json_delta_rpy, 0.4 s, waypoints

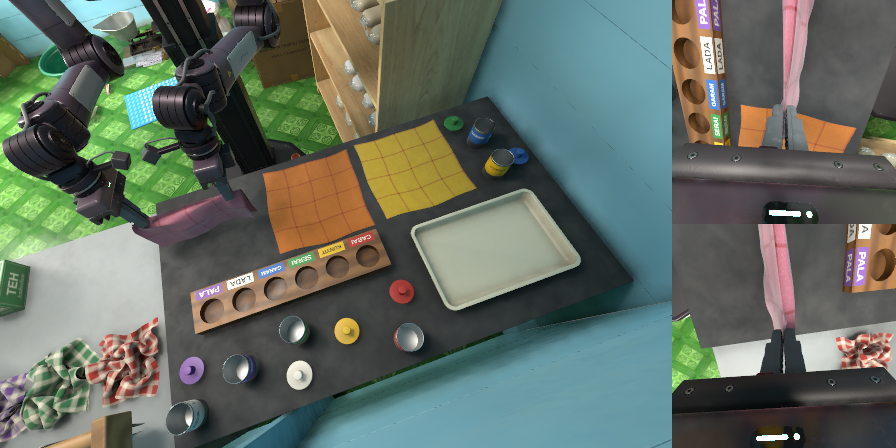R 501 -143 142, 18 13 -97, 98 7 19, 3. L 490 49 141, 20 -6 -98, -98 -6 -19, 3. Base. Camera 892 238 693, -42 4 -91, 26 96 -8

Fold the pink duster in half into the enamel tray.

{"right": {"position": {"x": -0.8, "y": -0.6, "z": 25.2}, "rotation": {"roll": 2.0, "pitch": -3.1, "yaw": 0.0}, "grip": 0.00}, "left": {"position": {"x": -0.9, "y": 0.6, "z": 24.5}, "rotation": {"roll": -1.0, "pitch": -3.1, "yaw": 0.0}, "grip": 0.00}}
